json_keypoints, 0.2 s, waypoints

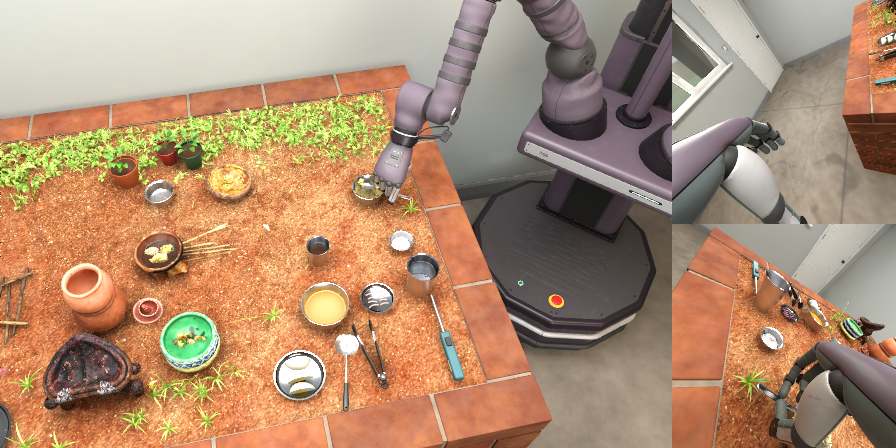R 514 -406 778, -4 -6 -100, 98 18 -5, 0, tips 17 32 122, 18 48 124, 7 38 65, -9 36 57, -23 36 52. L 589 329 1007, 0 0 -100, -100 0 0, 114, tips 15 24 137, 21 -109 141, 4 -109 141, -13 -110 136, -28 -111 118. Camera 1350 -17 1905, -49 -33 -81, -55 83 0
{"right": {"points": [519.4, -398.6, 897.4, 504.4, -407.8, 778.3, 524.1, -404.2, 777.2], "thumb": [16.7, 31.5, 122.2], "index": [18.1, 48.3, 123.9], "middle": [7.3, 37.7, 65.3], "ring": [-9.0, 36.3, 57.3], "little": [-23.4, 35.9, 51.7]}, "left": {"points": [588.9, 329.2, 1126.8, 521.6, 329.3, 1006.9, 655.8, 329.2, 1006.7], "thumb": [15.0, 24.4, 137.4], "index": [21.1, -109.3, 140.6], "middle": [4.0, -109.3, 140.5], "ring": [-12.6, -110.0, 135.9], "little": [-28.1, -111.1, 118.1]}}

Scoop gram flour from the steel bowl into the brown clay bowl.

{"right": {"points": [517.6, -388.8, 897.8, 504.1, -407.1, 779.5, 523.9, -403.6, 778.4], "thumb": [15.9, 42.4, 117.2], "index": [19.3, 39.0, 118.5], "middle": [7.3, 37.7, 65.7], "ring": [-9.0, 36.4, 57.3], "little": [-23.4, 35.5, 52.1]}, "left": {"points": [588.9, 328.9, 1126.9, 521.5, 328.8, 1007.1, 655.7, 328.8, 1006.8]}}
